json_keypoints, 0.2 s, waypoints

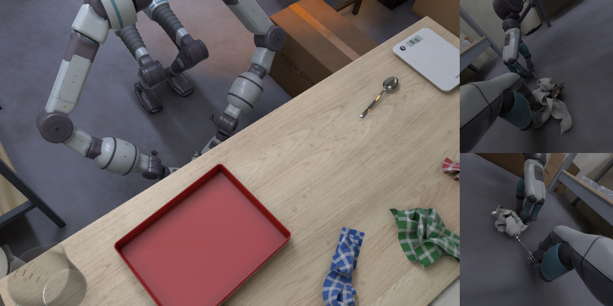R 576 -221 22, 0 1 -100, 54 84 1, 0, tips 21 50 152, 31 66 154, 5 70 154. L 546 -41 24, 0 0 -100, -30 95 -1, 0, tips 21 -51 151, 26 -68 154, 5 -67 153. Base. Camera 1401 -523 1790, -41 29 -87, 58 82 0
{"right": {"points": [576.2, -221.8, 141.7, 570.5, -229.1, 21.6, 581.2, -212.2, 21.8], "thumb": [21.4, 50.5, 152.4], "index": [30.7, 66.5, 153.8], "middle": [5.2, 70.5, 153.7]}, "left": {"points": [545.3, -40.8, 143.6, 542.7, -31.8, 23.5, 548.7, -50.9, 23.6], "thumb": [21.3, -50.8, 151.1], "index": [26.4, -67.8, 153.5], "middle": [5.3, -66.9, 152.5]}, "base": [0.0, 0.0, 0.000]}

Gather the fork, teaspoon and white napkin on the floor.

{"right": {"points": [577.0, -224.3, 142.3, 571.4, -231.7, 22.3, 582.2, -214.9, 22.4], "thumb": [25.5, 79.5, 139.4], "index": [29.1, 47.9, 144.9], "middle": [6.3, 57.5, 147.0]}, "left": {"points": [544.8, -38.5, 142.6, 542.0, -29.0, 22.6, 548.0, -48.1, 22.6], "thumb": [25.0, -77.2, 139.0], "index": [28.8, -47.4, 144.3], "middle": [6.1, -59.2, 148.9]}}
